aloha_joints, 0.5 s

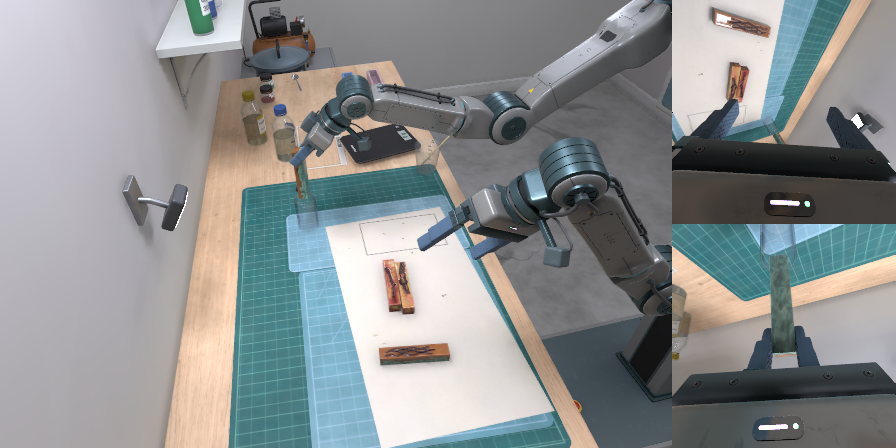R joints 58 1 53 -16 -71 23, 905 -302 1118, 62 -27 -74, 39 92 0, 25. L joints 42 -5 101 14 -106 -76, 712 143 1191, 56 -32 -77, 83 16 54, 110. Torso joints 868. Camera 959 630 1714, -10 -75 -66, -98 20 -7
[0.735, -0.086, 1.764, 0.246, -1.855, -1.327, 1.00, 1.005, 0.009, 0.933, -0.279, -1.242, 0.394, 0.23, 0.868]

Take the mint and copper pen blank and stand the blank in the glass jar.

[0.734, -0.086, 1.765, 0.246, -1.855, -1.326, 1.00, 0.938, 0.010, 0.830, -0.300, -1.077, 0.447, 0.00, 0.868]
